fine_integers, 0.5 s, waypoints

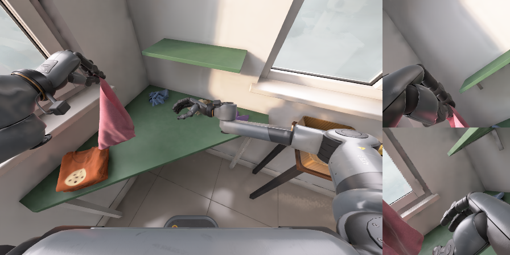R 552 62 997, -35 88 -32, 90 41 13, 36, tips 17 21 123, 26 73 125, 6 73 125, -15 73 121. L 499 288 1200, 68 -14 -72, -71 12 -69, 0, tips 16 -43 123, 24 -52 125, 6 -49 126, -13 -47 121. Base. Head 0 50. Camera 127 0 1406, 64 0 -77, 0 -100 0
55166,6154,99744,-10043,-17293,-8823,3562,1723,2069,12347,2587,7272,12482,560,7290,12472,-1492,7316,12123,49898,28800,120007,-16316,19545,-8052,0,1641,-4253,12339,2386,-5161,12524,560,-4949,12554,-1259,-4743,12119,0,0,0,11,8808

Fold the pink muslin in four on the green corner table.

56382,6085,96465,-9946,-14468,-9024,3575,1696,2055,12426,2605,7264,12485,560,7275,12497,-1520,7319,12120,50355,28860,120271,-16319,19150,-8041,0,2077,-7040,10933,2287,-3372,11714,560,-3887,11993,-1307,-4770,12124,-11,0,2,14,8807
